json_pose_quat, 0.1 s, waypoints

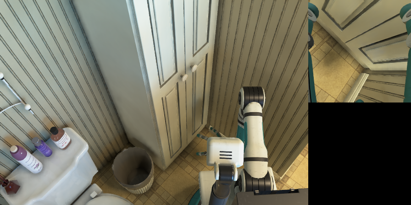R 441 122 393, 51 58 -64, 69 -71 -10, 158, tips 0 -90 146, 85 -27 147, 53 73 147, -53 73 147, -86 -28 147. Camera -305 296 2146, 52 7 -85, -3 -99 -10
{"arm": {"position": [0.441, 0.122, 0.393], "rotation": [0.201, -0.846, -0.320, -0.376], "gripper": 0.158, "thumb": [0.000, -0.090, 0.146], "index": [0.085, -0.027, 0.147], "middle": [0.053, 0.073, 0.147], "ring": [-0.053, 0.073, 0.147], "little": [-0.086, -0.028, 0.147]}}

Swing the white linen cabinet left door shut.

{"done": true}
